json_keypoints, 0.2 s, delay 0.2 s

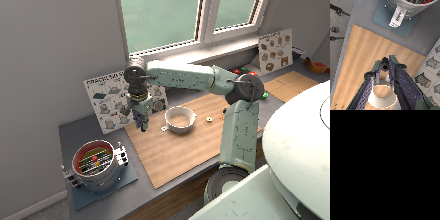R 626 67 222, 0 0 -100, 91 41 0, 17. Base. Camera 180 211 736, 64 -35 -69, -48 -88 0
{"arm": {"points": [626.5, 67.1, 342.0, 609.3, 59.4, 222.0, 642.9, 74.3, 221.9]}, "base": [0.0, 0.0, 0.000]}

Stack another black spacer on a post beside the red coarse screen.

{"arm": {"points": [622.0, 167.7, 368.5, 608.0, 160.8, 248.5, 635.7, 174.9, 248.5]}}
